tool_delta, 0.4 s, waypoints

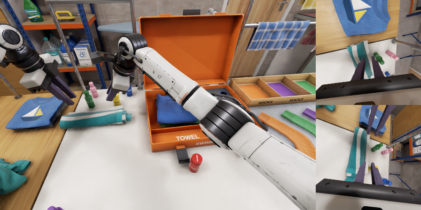R -192 361 458, -49 84 25, -11 -34 93, 20. L -346 366 441, 18 96 21, -10 -20 98, 25. Base. Head -5 42. Camera 1268, 0 67 74, 100 0 0

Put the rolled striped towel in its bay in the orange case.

R501475504511502505542 L496474509506500499544 B500500500
